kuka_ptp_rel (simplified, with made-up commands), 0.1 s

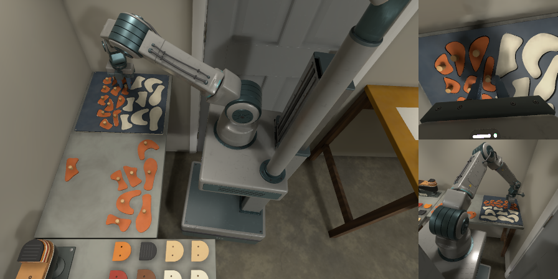R joints 2 60 -38 87 46 49 28, 579 -256 830, 0 0 -100, -100 -8 0, 28. Torso joints 552. Base. Camera 159 539 1687, -1 -55 -84, -99 -11 8

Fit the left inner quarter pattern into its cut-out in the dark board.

PTP_REL {A1 -0.13, A2 -0.39, A3 -0.21, A4 0.11, A5 -0.21, A6 0.29, A7 0.10}
